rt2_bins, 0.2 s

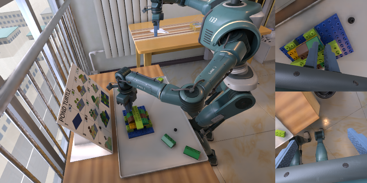R 420 -219 255, 0 0 -100, 0 -100 0, 110. L 499 360 75, 0 0 -100, -33 -94 0, 14. Base. Camera 286 943 700, 20 -74 -64, -98 -19 -8

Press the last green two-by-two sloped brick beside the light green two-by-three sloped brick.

0 128 128 128 128 128 128 0 140 109 136 128 128 138 222 128 128 128
